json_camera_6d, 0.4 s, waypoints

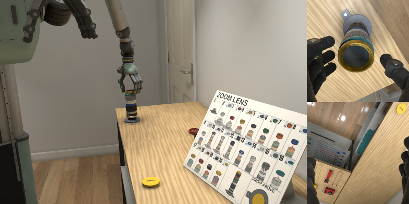R -215 -158 736, 4 97 24, 77 -19 61, 126, tips 0 -75 145, 23 74 147, 0 74 147, -23 74 147. L -125 -64 1690, 4 97 23, -84 -9 53, 68, tips 0 43 145, 23 -42 146, 0 -43 147, -23 -41 147. Base. Camera 1363, -5 -97 -24
{"right": {"position": [-0.215, -0.158, 0.736], "rotation": [-0.638, -0.160, 0.753, 0.769, -0.188, 0.611], "gripper": 0.126, "thumb": [0.000, -0.075, 0.145], "index": [0.023, 0.074, 0.147], "middle": [0.000, 0.074, 0.147], "ring": [-0.023, 0.074, 0.147]}, "left": {"position": [-0.125, -0.064, 1.690], "rotation": [-0.536, 0.221, -0.815, -0.843, -0.090, 0.530], "gripper": 0.068, "thumb": [0.000, 0.043, 0.145], "index": [0.023, -0.042, 0.146], "middle": [0.000, -0.043, 0.147], "ring": [-0.023, -0.041, 0.147]}, "base": [0.000, 0.000, 0.000]}

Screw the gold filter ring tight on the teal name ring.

{"right": {"position": [-0.214, -0.158, 0.736], "rotation": [-0.638, -0.160, 0.753, 0.769, -0.187, 0.612], "gripper": 0.126, "thumb": [0.000, -0.075, 0.145], "index": [0.023, 0.074, 0.147], "middle": [0.000, 0.074, 0.147], "ring": [-0.023, 0.074, 0.147]}, "left": {"position": [-0.125, -0.062, 1.688], "rotation": [0.125, 0.227, -0.966, -0.991, 0.075, -0.110], "gripper": 0.065, "thumb": [0.000, 0.041, 0.145], "index": [0.023, -0.041, 0.146], "middle": [0.000, -0.042, 0.147], "ring": [-0.023, -0.040, 0.147]}, "base": [0.000, 0.000, 0.000]}
